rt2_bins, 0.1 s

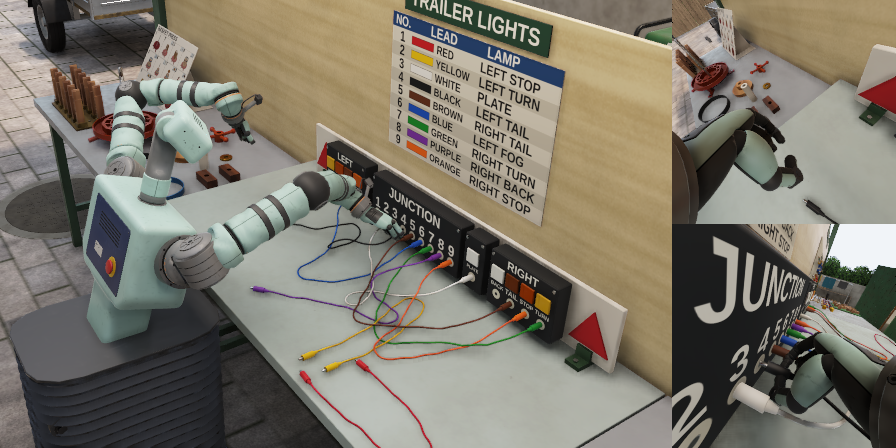R 729 -163 847, 53 -15 -83, 0 -99 17, 2, tips 14 28 90, 17 48 92, 6 38 53. L 539 314 992, 33 -30 -90, -16 -95 26, 12, tips 15 -22 90, 14 -57 91, 5 -37 62. Base. Camera -385 -1573 1918, 47 73 -50, 84 -54 0

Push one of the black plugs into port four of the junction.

0 128 129 128 132 127 130 255 128 130 127 128 126 126 128 128 128 128 128 128 128 128 128 218 128 128 128 128 128 128 128 128 128 128 128 128
